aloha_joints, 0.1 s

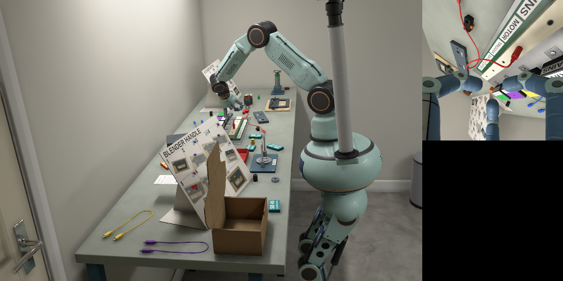R joints 25 37 95 -53 48 10, 436 -386 985, -16 -62 -77, 98 0 -20, 30, tips 0 -23 133, 20 12 133, -20 11 133. Torso joints 306. Base. Camera 63 1757 1629, 22 -91 -34, -98 -20 -9
[0.442, 0.647, 1.662, -0.928, 0.844, 0.171, 0.21, 0.000, -0.023, 0.133, 0.020, 0.012, 0.133, -0.020, 0.011, 0.133, 0.306, 0.000, 0.000, 0.000]

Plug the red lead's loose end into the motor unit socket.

[0.499, 0.608, 1.646, -0.741, 0.857, 0.062, 0.21, 0.000, -0.023, 0.133, 0.020, 0.012, 0.132, -0.020, 0.012, 0.133, 0.306, 0.000, 0.000, 0.000]
